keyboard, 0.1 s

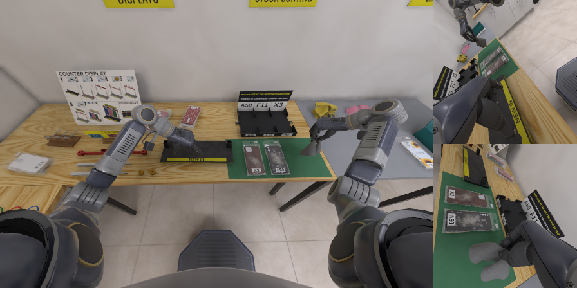R 451 522 418, 0 100 0, -78 0 63, 0, tips 15 40 125, 22 52 126, 4 51 126, -13 47 121, -28 49 110. L -125 534 352, 0 100 0, -100 0 0, 72, tips 15 12 123, 16 -106 124, 6 -43 74, -10 -40 66, -21 -39 60. Base. Head 0 53. Camera 656, 0 80 60, 100 0 0

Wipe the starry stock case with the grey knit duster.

R> a18 r1 w3
